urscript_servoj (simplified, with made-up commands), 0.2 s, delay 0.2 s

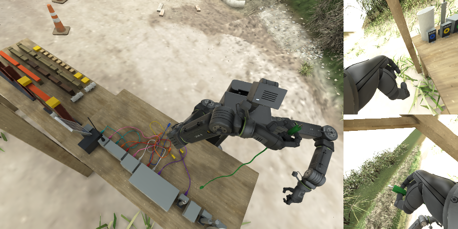R joints 106 27 -31 86 114 -58 96, 373 -30 800, -50 85 16, 87 50 0, 2, tips 14 28 90, 15 49 91, 5 38 53, -8 35 47, -18 35 42. L joints 107 106 -115 129 80 -47 26, 388 350 173, -2 -26 -97, -100 9 0, 15, tips 14 -20 90, 14 -59 91, 5 -36 62, -8 -34 55, -18 -33 50. Torso joints 752. Base. Camera 661 -356 1182, -53 -5 -85, -24 97 9
right: servoj([1.8485, 0.4677, -0.5336, 1.4958, 1.9928, -1.0093, 1.6707])
right: rq_move(248)
right: set_thumb([0.014, 0.028, 0.090])
right: set_index([0.015, 0.049, 0.091])
right: set_middle([0.005, 0.038, 0.053])
right: set_ring([-0.008, 0.035, 0.047])
right: set_little([-0.018, 0.035, 0.042])
left: servoj([1.8656, 1.8416, -2.0012, 2.2586, 1.4014, -0.8160, 0.4467])
left: rq_move(206)
left: set_thumb([0.014, -0.020, 0.090])
left: set_index([0.014, -0.059, 0.091])
left: set_middle([0.005, -0.036, 0.062])
left: set_ring([-0.008, -0.034, 0.055])
left: set_little([-0.018, -0.033, 0.050])
set_torso([0.752])
set_base([0.000, 0.000, 0.0000])

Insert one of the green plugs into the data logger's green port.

right: servoj([1.8384, 0.4023, -0.6551, 1.6293, 1.8766, -1.0115, 1.6558])
right: rq_move(255)
right: set_thumb([0.019, 0.052, 0.074])
right: set_index([0.020, 0.027, 0.074])
right: set_ring([-0.008, 0.036, 0.047])
left: servoj([1.8659, 1.8394, -2.0011, 2.2594, 1.3994, -0.8166, 0.4506])
left: set_thumb([0.014, -0.019, 0.090])
left: set_ring([-0.008, -0.034, 0.054])
set_base([0.000, 0.000, -0.0002])
